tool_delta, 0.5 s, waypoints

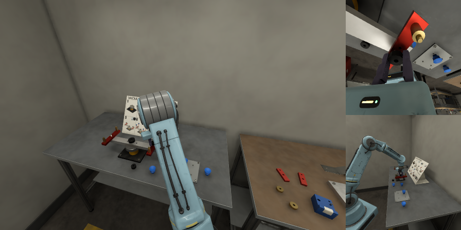R -102 536 613, 0 100 0, 88 0 48, 28. Base. Camera 664, 0 50 87, 100 0 0

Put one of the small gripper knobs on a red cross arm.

R501500502499499499515 B500500500
